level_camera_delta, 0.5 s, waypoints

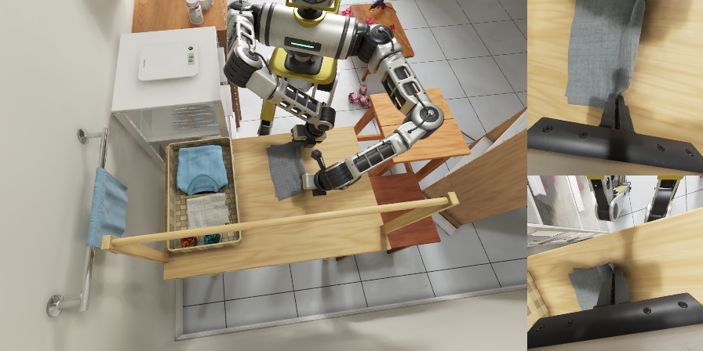R 130 863 492, -29 95 10, 95 28 12, 3. L 150 864 323, -30 94 19, 95 28 12, 3. Base. Camera 885, 0 92 39, 100 0 0

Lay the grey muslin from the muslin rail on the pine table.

R504500500500500499515 L503500501500500499515
